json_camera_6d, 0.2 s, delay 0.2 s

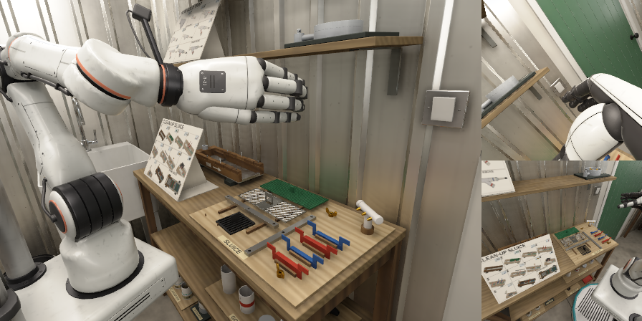R 37 -143 558, 41 -3 91, 91 0 -41, 136, tips 21 -15 175, 30 148 177, 6 149 178, -18 150 173, -40 147 146. Base. Camera 483, -7 -94 -33
{"arm": {"position": [0.037, -0.143, 0.558], "rotation": [-0.009, -1.000, -0.025, 0.911, 0.002, -0.412], "gripper": 0.136, "thumb": [0.021, -0.015, 0.175], "index": [0.030, 0.148, 0.177], "middle": [0.006, 0.149, 0.178], "ring": [-0.018, 0.150, 0.173], "little": [-0.040, 0.147, 0.146]}, "base": [0.000, 0.000, 0.000]}

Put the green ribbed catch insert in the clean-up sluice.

{"arm": {"position": [0.037, -0.143, 0.558], "rotation": [-0.009, -1.000, -0.025, 0.911, 0.002, -0.412], "gripper": 0.126, "thumb": [0.021, -0.015, 0.175], "index": [0.025, 0.148, 0.177], "middle": [0.006, 0.104, 0.166], "ring": [-0.017, 0.113, 0.169], "little": [-0.039, 0.130, 0.151]}, "base": [0.000, 0.000, 0.000]}
